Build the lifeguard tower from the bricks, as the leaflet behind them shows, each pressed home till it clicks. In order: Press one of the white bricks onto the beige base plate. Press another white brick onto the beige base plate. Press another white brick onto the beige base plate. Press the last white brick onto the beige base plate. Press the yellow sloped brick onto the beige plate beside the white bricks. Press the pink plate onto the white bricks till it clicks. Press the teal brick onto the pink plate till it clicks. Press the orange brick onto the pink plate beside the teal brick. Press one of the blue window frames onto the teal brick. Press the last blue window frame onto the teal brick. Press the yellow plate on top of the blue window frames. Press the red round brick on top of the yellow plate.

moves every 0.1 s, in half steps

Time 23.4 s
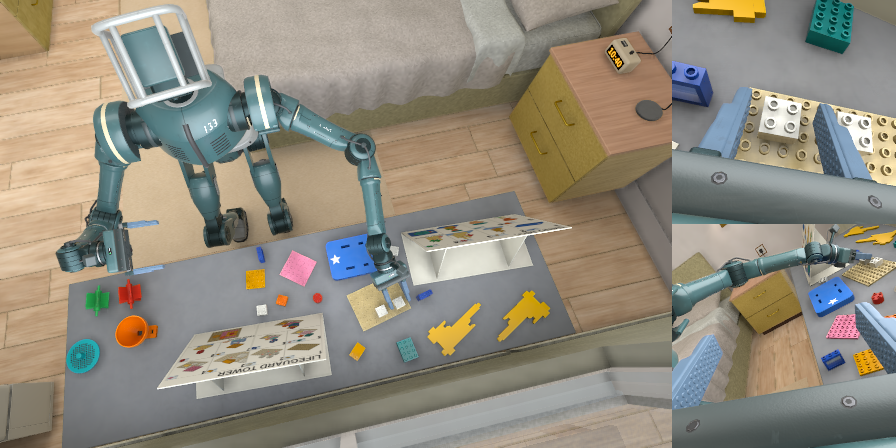C569 R375741327597511519515530406110e302789364 L545807296534558426409500458054e514755408

L520450506510486505500
L528452511513478509500
L526454522514472510500
L516456533513468509500
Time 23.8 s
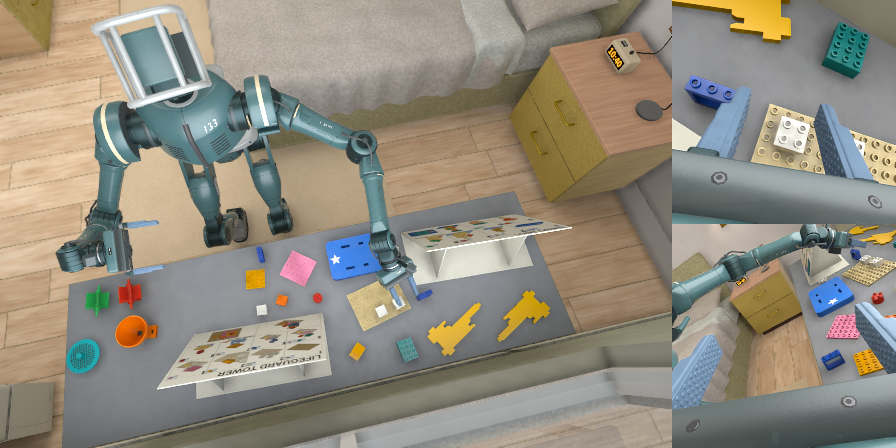C569 R375741327597511519515530406110e302789364 L550798298540565435415499447053e515749407

L501460547509466506500e511474510
L487470558506464506500
L481480574505464504500
L481490586504464502500
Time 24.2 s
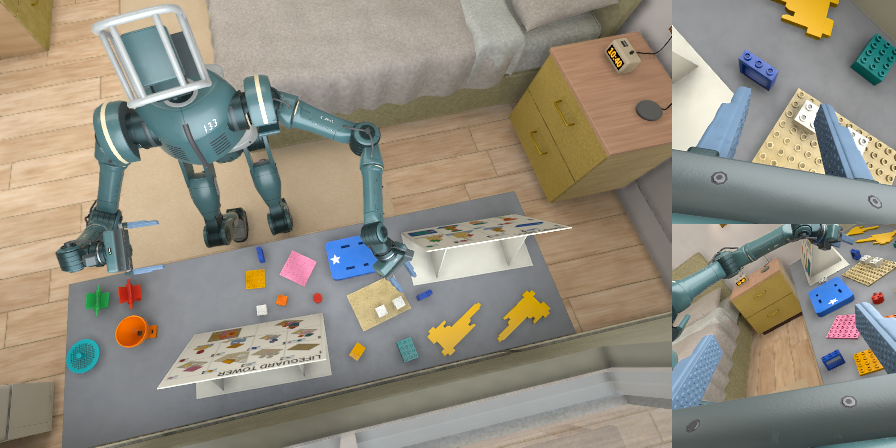C569 R375741327597511519515530406110e302788365 L548789311552571453434499425053e517745413

L487506591501462502500
L491520591500462500500
L491536579501462497500
L490546566501464497500
